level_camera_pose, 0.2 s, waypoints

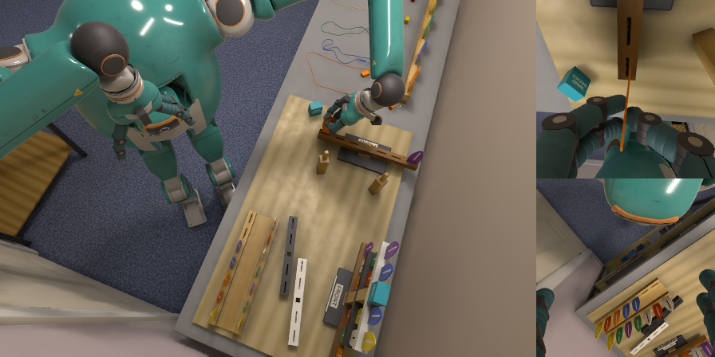R -229 605 337, 0 100 0, 82 0 57, 126, tips 0 -75 146, 12 74 147, -12 74 147. L 168 850 514, -39 90 21, -38 5 -92, 0, tips 0 7 145, 12 -6 147, -12 -8 146. Base. Camera 985, -1 93 37, 100 1 0
R443651334500600500582500557126t500500500i500500500m500500500 L542713378461590521462505408000t500500500i500500500m500500500 B500500500

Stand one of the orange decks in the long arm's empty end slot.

L543714379462590521461505408000t500487493i500511495m500509496
